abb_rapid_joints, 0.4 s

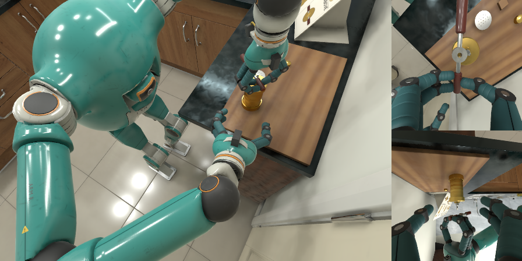R joints 101 68 -60 102 140 -52 -149, 492 1 959, -16 88 -45, -98 -18 -1, 88, tips 0 -53 146, 12 52 147, -12 52 147. L joints 153 60 -101 101 -59 85 114, 485 101 982, 2 3 -100, 67 74 4, 8, tips 0 14 129, 12 -11 130, -12 -11 130. Torso joints 344. Base. Camera 552 -244 1407, -31 33 -89, 86 50 -11
T_ROB_R: MoveAbsJ [101.4,67.7,-60.3,102.5,139.9,-51.8,-148.6], vmax, fine, tool0;
T_ROB_R: g_MoveTo 88.3;
T_ROB_R: Set_thumb [0.0,-53.3,145.6];
T_ROB_R: Set_index [11.5,52.3,146.9];
T_ROB_R: Set_middle [-11.5,51.9,146.7];
T_ROB_L: MoveAbsJ [152.5,60.1,-100.8,100.6,-59.4,85.4,114.1], vmax, fine, tool0;
T_ROB_L: g_MoveTo 7.9;
T_ROB_L: Set_thumb [0.0,13.9,128.7];
T_ROB_L: Set_index [11.5,-11.0,130.3];
T_ROB_L: Set_middle [-11.5,-11.1,129.8];
Set_torso [343.9];
Set_base [0.0,0.0,0.0];

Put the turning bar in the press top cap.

T_ROB_R: g_MoveTo 88.5;
T_ROB_R: Set_thumb [0.0,-53.1,145.6];
T_ROB_R: Set_middle [-11.5,51.6,146.9];
T_ROB_L: MoveAbsJ [153.7,56.7,-103.9,101.1,-65.6,87.5,116.5], vmax, fine, tool0;
T_ROB_L: g_MoveTo 0.0;
T_ROB_L: Set_thumb [0.0,3.7,123.2];
T_ROB_L: Set_index [11.5,-1.2,124.4];
T_ROB_L: Set_middle [-11.5,-3.2,124.7];
